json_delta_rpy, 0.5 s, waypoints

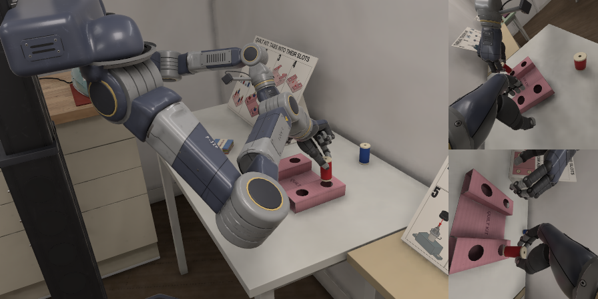R 530 -154 864, 44 -29 -85, 55 84 0, 22, tips 15 28 124, 25 64 125, 6 65 125, -10 42 56, -22 42 51. L 486 38 862, 0 0 -100, -1 100 0, 69, tips 15 -5 124, 22 -89 125, 4 -89 125, -13 -89 122, -27 -91 109. Base. Camera -2 -917 1391, 30 84 -46, 92 -38 -10

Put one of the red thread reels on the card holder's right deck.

{"right": {"position": {"x": 0.6, "y": 0.8, "z": -4.5}, "rotation": {"roll": 0.0, "pitch": 0.1, "yaw": 0.1}, "grip": 0.08, "thumb": {"thumb_x": 1.8, "thumb_y": 13.6, "thumb_z": -3.5}, "index": {"index_x": -1.6, "index_y": -7.8, "index_z": -1.7}, "middle": {"middle_x": -0.2, "middle_y": -5.5, "middle_z": -1.9}, "ring": {"ring_x": -0.5, "ring_y": -0.5, "ring_z": 0.7}, "little": {"little_x": 0.4, "little_y": 0.0, "little_z": -0.1}}, "left": {"position": {"x": 0.1, "y": 0.1, "z": 0.0}, "rotation": {"roll": -0.2, "pitch": 0.1, "yaw": -0.1}, "grip": 0.73, "thumb": {"thumb_x": 0.1, "thumb_y": 0.7, "thumb_z": 0.0}, "index": {"index_x": -0.8, "index_y": 0.4, "index_z": 0.1}, "middle": {"middle_x": 0.2, "middle_y": 0.2, "middle_z": 0.3}, "ring": {"ring_x": 0.1, "ring_y": 0.3, "ring_z": 0.0}, "little": {"little_x": -0.6, "little_y": -0.6, "little_z": 0.4}}, "base": {"forward": 0.0, "left": 0.2, "turn_left": 0.0}}
